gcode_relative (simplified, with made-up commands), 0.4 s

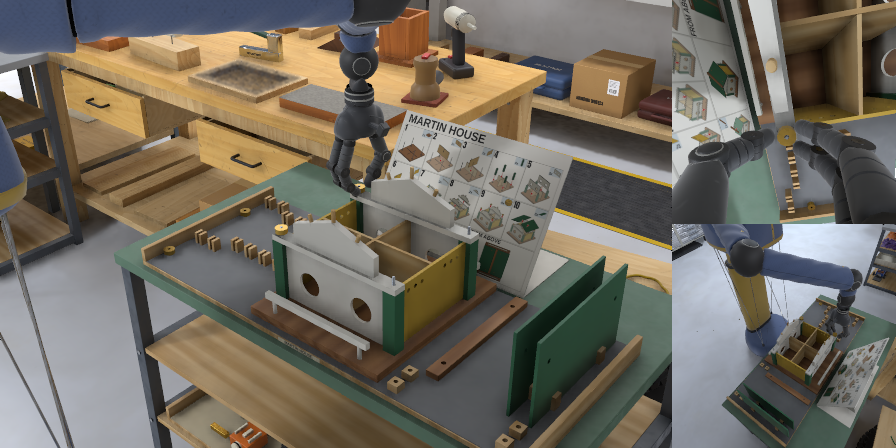R 846 -179 195, -1 0 -100, -99 15 1, 24, tips 0 -24 176, 15 23 178, -15 23 178. Base. Camera -241 -1312 968, 58 65 -49, 73 -68 -3

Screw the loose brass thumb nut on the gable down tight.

G91 G1 X0.2 Y2.6 Z-0.8 A-0.1 B0.0 C40.1 S22.0
M100 (thumb) 0.0 2.9 -0.1
M100 (index) 0.0 -2.9 -0.1
M100 (middle) 0.0 -3.1 0.0
